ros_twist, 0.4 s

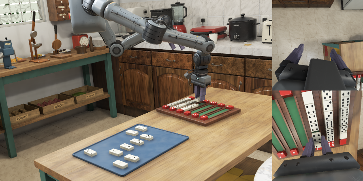R 520 -332 882, -6 9 -99, -48 87 10, 26. L 580 255 1058, 41 8 -91, 33 -94 7, 94. Base. Camera -57 -2026 1434, 14 95 -27, 98 -17 -8

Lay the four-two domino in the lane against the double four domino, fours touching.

right_twist: {linear: {x: 0.005, y: 0.002, z: -0.003}, angular: {x: 0.00, y: 0.00, z: 0.00}}
right_gripper: {position: 0.000}
left_twist: {linear: {x: 0.000, y: 0.000, z: 0.000}, angular: {x: 0.00, y: 0.00, z: 0.00}}
left_gripper: {position: 0.094}
cmd_vel: {linear: {x: 0.000, y: 0.000}, angular: {z: 0.000}}
